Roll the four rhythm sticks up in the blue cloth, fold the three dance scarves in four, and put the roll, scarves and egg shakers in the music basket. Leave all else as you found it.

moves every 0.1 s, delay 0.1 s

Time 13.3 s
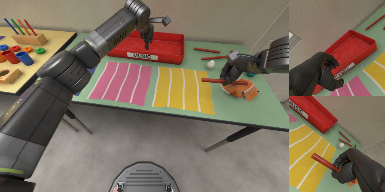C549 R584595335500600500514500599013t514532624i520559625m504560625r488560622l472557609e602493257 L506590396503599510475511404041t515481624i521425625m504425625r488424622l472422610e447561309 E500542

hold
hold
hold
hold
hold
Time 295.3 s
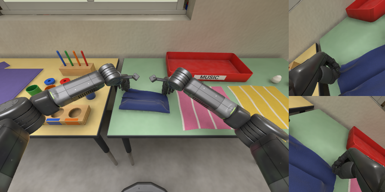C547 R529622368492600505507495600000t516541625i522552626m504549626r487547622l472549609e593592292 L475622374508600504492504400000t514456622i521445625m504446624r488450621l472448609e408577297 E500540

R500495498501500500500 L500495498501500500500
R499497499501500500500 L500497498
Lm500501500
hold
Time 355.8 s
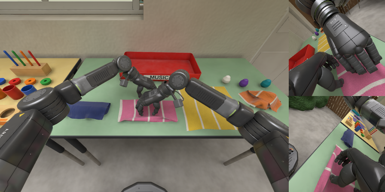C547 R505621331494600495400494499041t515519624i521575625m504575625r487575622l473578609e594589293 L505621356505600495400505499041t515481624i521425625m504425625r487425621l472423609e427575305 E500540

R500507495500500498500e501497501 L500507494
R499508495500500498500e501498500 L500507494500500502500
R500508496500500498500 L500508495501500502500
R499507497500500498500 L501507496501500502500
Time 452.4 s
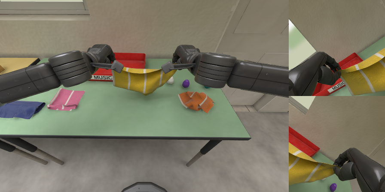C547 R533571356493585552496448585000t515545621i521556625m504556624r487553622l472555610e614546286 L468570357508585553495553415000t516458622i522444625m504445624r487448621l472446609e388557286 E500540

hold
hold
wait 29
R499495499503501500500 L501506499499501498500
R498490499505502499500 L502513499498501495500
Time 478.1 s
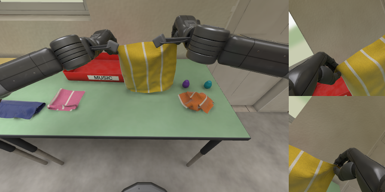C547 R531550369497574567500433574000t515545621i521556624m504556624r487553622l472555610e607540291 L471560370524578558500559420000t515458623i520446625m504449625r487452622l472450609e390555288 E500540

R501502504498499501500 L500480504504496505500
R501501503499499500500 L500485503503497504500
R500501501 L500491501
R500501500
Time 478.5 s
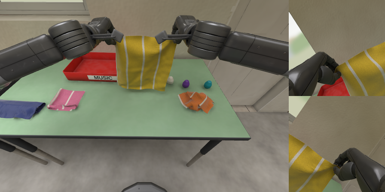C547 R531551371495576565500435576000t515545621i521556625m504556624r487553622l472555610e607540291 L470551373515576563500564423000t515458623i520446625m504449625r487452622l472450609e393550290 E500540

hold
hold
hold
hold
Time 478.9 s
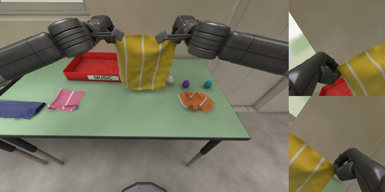C547 R531551372495576565500435576000t515545621i521556625m504556624r487553622l472555610e607540291 L470551373515576563500564423000t515458623i520446625m504449625r487452622l472450609e393550290 E500540

hold
hold
hold
hold
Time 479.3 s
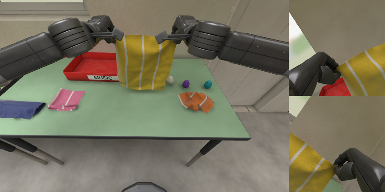C547 R531551372495576565500435576000t515545621i521556625m504556624r487553622l472555610e607540291 L470551373515576563500564423000t515458623i520446625m504449625r487452622l472450609e393550290 E500540

hold
hold
hold
hold
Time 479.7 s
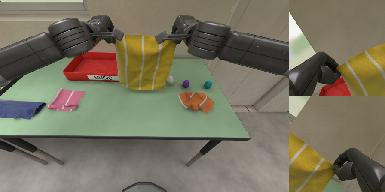C547 R531551372495576565500435576000t515545621i521556625m504556624r487553622l472555610e607540291 L470551373515576563500564423000t515458623i520446625m504449625r487452622l472450609e393550290 E500540

hold
hold
hold
hold
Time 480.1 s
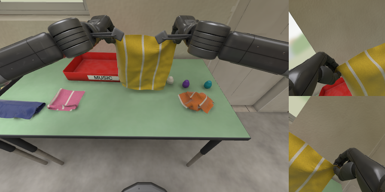C547 R531551372495576565500435576000t515545621i521556624m504556624r487553622l472555610e607540291 L470551373515576563500564423000t515458623i520446625m504449625r487452622l472450609e393550290 E500540

hold
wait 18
R500500500501500500500 L501500501499499502500
R500500502502500500500 L501500503497497504500
R501501504503500500500 L502500504495496506500
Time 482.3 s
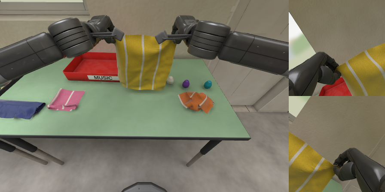C547 R531551372495576565500435576000t515545621i521556624m504556624r487553622l472555610e607540291 L470551373514576563499564423000t515458623i520446625m504449625r487452622l472450609e393549290 E500540

R501502504505500500500 L501500504494495507500
R500502503506500500500 L502500504494495507500
R500502501505500500500 L502500503494494508500
R500502500504500500500 L501502502495494509500
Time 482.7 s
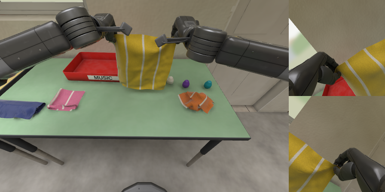C547 R531551374495572570500430572000t515545621i521556624m504556624r487553622l472555610e607542292 L470551375503582557499557418000t515458623i520446625m504449625r487452622l472450609e399545294 E500540

R500503499 L501502500496494509500
R500504498 L502505498497494509500
R500506498499501500500 L502506497498494510500
R500508496498501500500 L502508496498495509500e514492506
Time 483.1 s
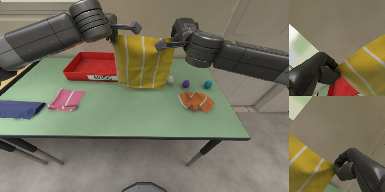C547 R531552374495569572500428569000t515545621i521556624m504556624r487553622l472555610e607544292 L470552375486585551499552414000t515458623i520446625m504449625r487452622l472450609e406541298 E500540

R499510494497500500500 L502510495497495508500e510493504
R500513489497500500500 L500513490497497505500
R500516484497500500500 L500516484497499502500
R500517481497500500500e505502496 L499517481497500500500
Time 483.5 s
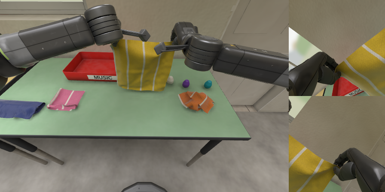C547 R531556372495572569501431572000t515545621i521556624m504556624r487553622l472555610e607545292 L471556373476585548499549413000t515458623i520446625m504449625r487452622l472450609e409539299 E500540

R499516481496500500500 L500516481497500500500
R500514481497500500500 L500515481497500500500
R500515480497500500500 L500515480496500500500
R500514481497500500500 L499515481496500500500
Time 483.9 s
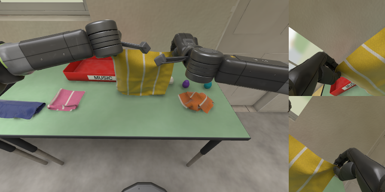C547 R531563365495575566501434575000t515545621i521556624m504556624r487553622l472555610e609547290 L471563366476586544499545411000t515458623i520446625m504449625r487452622l472450609e407542298 E500540

R499515481496500500500 L500514481497500500500
R499516481496500500500 L500515481497500500500
R500516482497500500500 L500516482497500500500
R500515482497500500500e503502498 L500517482496500500500e497503499
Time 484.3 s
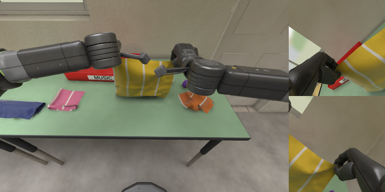C547 R531570356495578562501438578000t515545621i521556624m504556624r487553622l472555610e611550289 L470569357476589540499541409000t515458623i520446625m504449625r487452622l472450609e404545298 E500540

R500516482496500500500e503501498 L499516482496500500500
R499516482496500500500e502502499 L499515482496500500500
R499516483497500500500 L500516482496500500500
R499517483496500500500 L500517482496500500500
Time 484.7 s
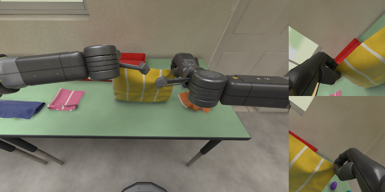C547 R531575350495581559501441581000t515545621i521556625m504556624r487553622l472555610e612550289 L470575351476590536499537407000t515458623i520446625m504449625r487452622l472450609e403545297 E500540

R500516483495500500500 L500517483496500500500
R500516482495500500500 L500517482495500500500
R500515481495500499500 L500516482495499501500
R500516482495500499500 L500516482495500501500
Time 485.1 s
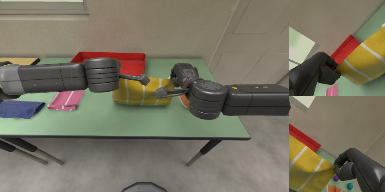C547 R531582342495584553501447585000t515545621i521556625m504556624r487553622l472555610e612553288 L470582343476592530499530405000t515458623i520446625m504449625r487452622l472450609e403549297 E500540

R500516483495500500500 L500516483495500500500
R500517483495500500500e500503500 L500516483495500500500
R500517484495500500500 L500517484495500500500
R499517486495500500500 L500517486495500500500e500504500
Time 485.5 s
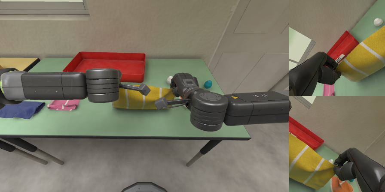C547 R531588336495588548501452588000t515545621i521556625m504556624r487553622l472555610e613554288 L470588337476594524499525403000t515458623i520446625m504449625r487452622l472450609e403551297 E500540

R499516488495500500500 L499516489495500500500
R500513491 L500513491
R500511494498500500500 L500512493497500500500
R500507497
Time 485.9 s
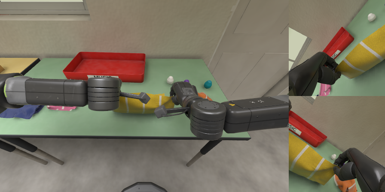C547 R531595331495590543501457590000t515545621i521556625m504556624r487553622l472555610e612557288 L470595332476595518499518402000t515458623i520446625m504449625r487452622l472450609e403554297 E500540

R500503498499500500500
R500500499
hold
hold
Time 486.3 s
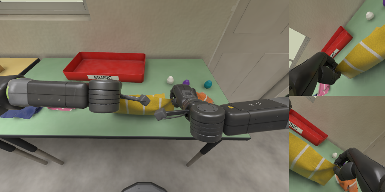C547 R531596330495591542501458591000t515545621i521556625m504556624r487553622l472555610e612558288 L470596331476596517499517401000t515458623i520446625m504449625r487452622l472450609e403554297 E500540

hold
hold
hold
R500500500
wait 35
R500501504 L500501504
R500502510 L500502510
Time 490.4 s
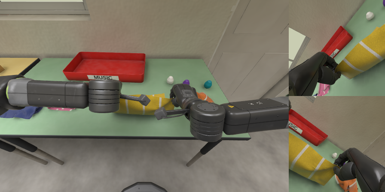C547 R531596331495591542501458591000t515545621i521556625m504556624r487553622l472555610e612557288 L470596331476596517499517401000t515458623i520446625m504449625r487452622l472450609e403554297 E500540

R500503516 L500503515
R500504519500499500500 L499504518500500499500
R499505522496498500500e500495500 L499504521498503497500
R499505524492498500500 L497505523496505496500
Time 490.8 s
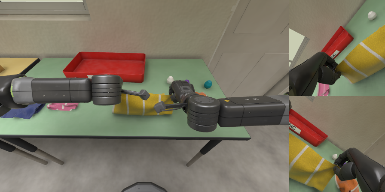C547 R531597337495591541500459591000t515545621i521556625m504556624r487553622l472555610e612558288 L470597338476596516499517401000t515458623i520446625m504449625r487452622l472450609e403555297 E500540

R498505524490499500500 L497506523494506496500
R498507524489499500500 L497508523494506496500
R498508523490498500500 L497509522495506496500
R498509522491498501500 L497510521495506496500e495502497
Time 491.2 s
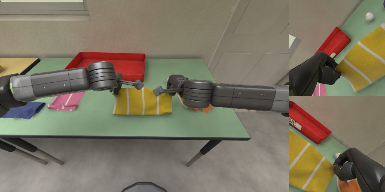C547 R530600347495596527498473596000t515545621i521556625m504556624r487553622l472555610e611556290 L470600348483598510491509401000t515458623i520446625m504449625r487452622l472450609e400557295 E500540

R498511521491499500500 L498512520495505496500
R498513521491499500500e490498508 L498513520495505496500
R499515520492499500500 L498515518495505497500
R499516519492498500500 L498516517495505497500
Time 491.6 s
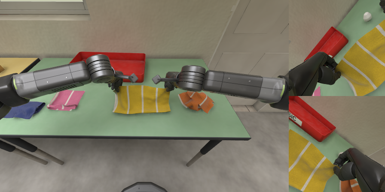C547 R529605357494599513496487599000t515545621i521556625m504556624r487553622l472555610e606556294 L469605357489599503483501401000t515458623i520446625m504449625r487452622l472450609e399559295 E500540

R499518517491498500500 L499518516495505497500
R498519516491499500500 L498519515495505497500
R499520514492499499500 L497520514495505497500
R499520513492499499500 L498521512495505497500
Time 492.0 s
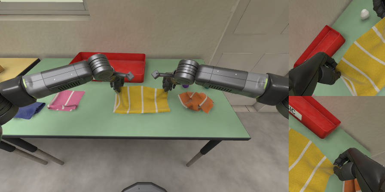C547 R529612362494600501494498600000t515546621i521556625m504556624r487553622l472555610e602557296 L468612362492600496477495403000t515458623i520446625m504449625r487452622l472450609e400562295 E500540

R499519511492499499500 L498519510495504497500
R498518509492499500500 L499518508495504498500
R498515507493499500500 L498515506496503498500
R499511505495499500500e491501505 L499512504497503499500
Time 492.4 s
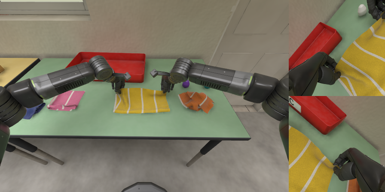C547 R528619366495599490492510599000t515546621i521556625m504556624r487553622l472555610e597560299 L468620366495599489471488405000t515458623i520446625m504449625r487452622l472450609e403566296 E500540

R500506502 L499506502498502499500
R500502500 L500502500
R500501499500500500500
hold
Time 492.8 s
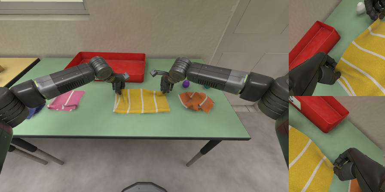C547 R528621367495599486492513599000t515546621i521556625m504556624r487553622l472555610e594560300 L467622367496599487469486406000t515458623i520446625m504449625r487452622l472450609e404567297 E500540

hold
R500500499
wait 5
R500502499 L500502499
R500504499 L500504499
R500506499 L500506499
R500506499 L501506500
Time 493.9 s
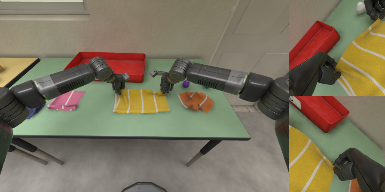C547 R528622367495599486492513599000t515546621i521556625m504556624r487553622l472555610e594561301 L467622367496599487469486406000t515458623i520446625m504449625r487452622l472450609e404567297 E500540

Rt501504499 Lt501494498i500505498m500500499r500498500l500498500
R500502500 Lt501501500i501500500m500496500r500493500l498493500
R500500501t501500500i500497499m500501500r500502500l500502500 L500500500t500508501i501495500m500491500r500489500l499489500
R500500502t500493502i500501500m500503501r500505500l500505500 L500500501t500507502i500497501m500494501r500492500l500492500
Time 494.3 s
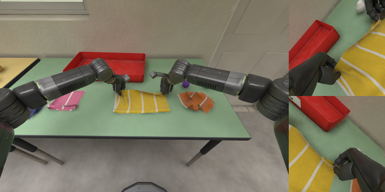C547 R528624367495599486492514599000t515546621i521556625m504556624r487553622l472555610e594561301 L467624367496599487469486406000t515458623i521445625m504448625r487450621l472448609e404568297 E500540

R500499503t500485503i500507501m500508501r500508499l500508500 L501500503t500512502i500491501m500490501r500491500l501491500
R500499504t500488503i500504501m500504501r500506500 L501499504t500505501i500497500m500497500r500496500l501496500
R500499505t500487502i500509501m500507501r500509500l500507500 L501499505t500508500i500493499m500493500r500492500l500492500
R501499506t500496501i500502500m500501500r500504501l500504500 L500498505t500501500i500499500m500499500r500498500l501498500
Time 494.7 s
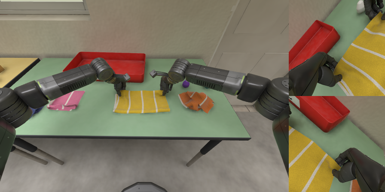C547 R528624369495599486492514599013t515533624i521561626m504562625r487560621l472562610e593562301 L468624369496599487469486406015t515469625i521438626m504438625r487438621l472437609e405568298 E500540

R501499507t500493500i500507500m500507500r500508500l500508500 L501499506t500505500i500494500m500494500r500494500l501494500e505496504
R500498508t500499500i500501500m500501500r500501500l500502500 L502498508t500502500i500498500m500498500r500498500l501498500
R500498511t500494500i500506500m500506500r500506500l500506500 L502498510t500507500i500493500m500493500r500493500l500492500
R500497512t500499500i500501500m500501500r500501500l500501500 L502498512t500501500i500499500m500499500r500499500l500498500
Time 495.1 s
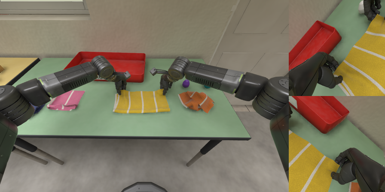C547 R528623372495599486492514599024t515527625i521567626m504567626r487567622l472569610e592561302 L468623371496599487469486406024t515472625i521434625m504434625r487433621l473431609e407567299 E500540

R500497510t500494500i500506500m500507500r500507500l500507500 L502497510t500506500i500494500m500494500r500494500l500494500
R500495508t500499500i500501500m500501500r500501500l500501500 L502496507t500502500i500499500m500499500r500499500l500499500
R500492505t500495500i500505500m500505500r500505500l500505500 L500492504t500505500i500495500m500495500r500495500l500496500
R500490502t500499500i500501500m500501500r500501500l500501500 L500490503t500501500i500499500m500499500r500499500l500499500
